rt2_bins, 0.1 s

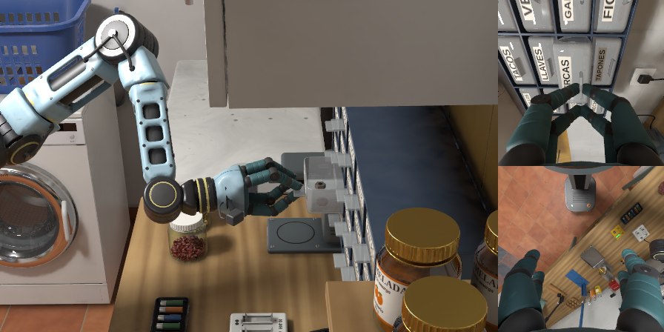R 349 8 218, 0 0 -100, 0 100 0, 112, tips 19 -66 131, 19 66 131, -19 66 131, -19 -66 131. L 530 508 10, 55 84 0, 0 0 -100, 0, tips 18 7 130, 19 -7 131, -19 -5 130, -19 5 130. Camera 1313 -329 716, -63 59 -50, 70 72 -2

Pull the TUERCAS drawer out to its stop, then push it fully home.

0 128 128 128 128 128 128 0 128 128 128 128 128 128 128 128 128 128 128 128 134 134 128 128 128 128 255 128 128 128 128 128 128 128 128 128 128 128 128
